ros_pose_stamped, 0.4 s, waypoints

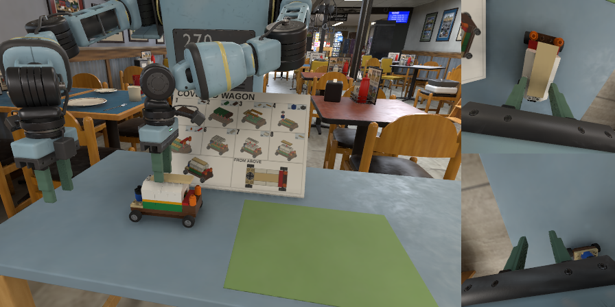R 583 -250 114, 1 -1 -100, -100 5 -1, 40. L 479 -65 117, 0 -1 -100, 100 -6 0, 41. Base. Camera 1044 137 401, -92 -7 -37, -9 100 2
right_pose: {position: {x: 0.5831, y: -0.2502, z: 0.1136}, orientation: {x: 0.691, y: -0.723, z: 0.006, w: 0.000}}
right_gripper: {position: 0.0397}
left_pose: {position: {x: 0.4789, y: -0.0650, z: 0.1167}, orientation: {x: 0.726, y: 0.687, z: -0.003, w: 0.005}}
left_gripper: {position: 0.0407}
base: {forward: 0.0000, left: 0.0000, turn_left: 0.000}

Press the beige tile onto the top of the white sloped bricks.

right_pose: {position: {x: 0.5827, y: -0.2500, z: 0.1122}, orientation: {x: 0.691, y: -0.723, z: 0.005, w: 0.001}}
left_pose: {position: {x: 0.4828, y: -0.0683, z: 0.1158}, orientation: {x: 0.726, y: 0.687, z: 0.003, w: 0.005}}
base: {forward: -0.0001, left: 0.0000, turn_left: 0.000}
